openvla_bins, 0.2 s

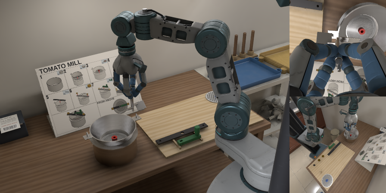R -50 -14 1214, 7 85 52, -98 -4 19, 6, tips 0 -12 156, 14 0 157, 0 13 157, -11 0 157. Camera 861, -6 -85 -52

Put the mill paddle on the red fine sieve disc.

91 149 118 128 127 128 0 128 127 129 127 128 128 128 128 128 128 128 128
